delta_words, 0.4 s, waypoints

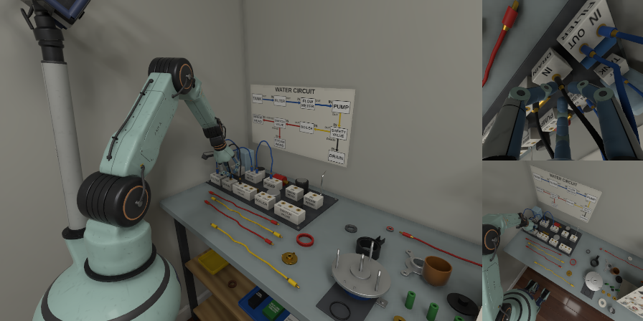R -78 499 1100, 22 93 28, 52 -35 78, 19, tips 0 -17 146, 15 9 146, -16 9 146. Base. Camera 590, -2 38 93, 100 5 0

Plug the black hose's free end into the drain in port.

R left 3 down 2 close 11t500503501i494495500m506496500 B500500500
